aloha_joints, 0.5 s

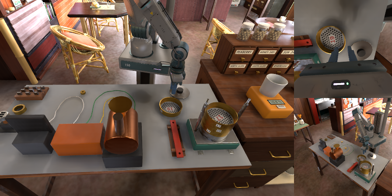R joints 7 39 56 126 -51 42 -19, 372 248 102, 0 0 -100, -97 -24 0, 30. Torso joints 560. Base. Camera 1046 225 659, -71 -12 -69, -20 98 3
[0.119, 0.688, 0.970, 2.197, -0.898, 0.733, -0.332, 0.27, 0.560, 0.000, 0.000, 0.000]

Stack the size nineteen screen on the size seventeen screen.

[0.078, 0.718, 0.887, 2.238, -0.985, 0.658, -0.267, 0.27, 0.559, 0.000, 0.000, 0.000]
